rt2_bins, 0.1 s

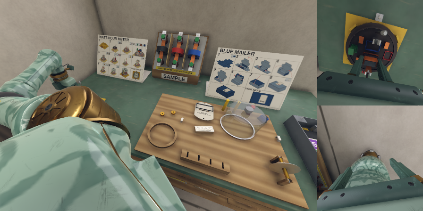R 167 -253 440, -1 0 -100, -63 -78 0, 110. L -26 756 942, 0 0 -100, 64 -77 0, 39. Base. Head 58 44. Camera 112 70 1368, 38 61 -69, 85 -52 0

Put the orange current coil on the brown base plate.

0 128 128 128 128 128 128 0 128 128 127 128 128 128 187 128 128 128 128 128
